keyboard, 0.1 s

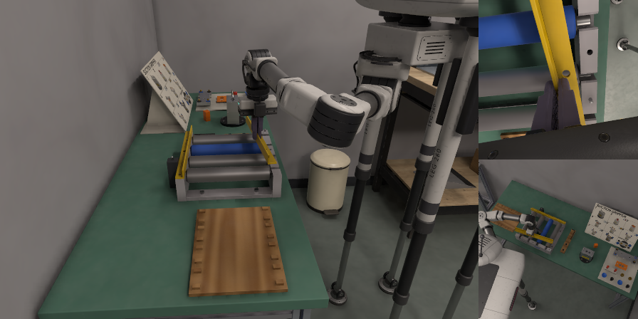R 49 416 940, -1 100 -1, 99 1 16, 3. Base. Camera 553, -1 47 88, 100 1 0

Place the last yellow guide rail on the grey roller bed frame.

> d2 f6 w1 e1 x3
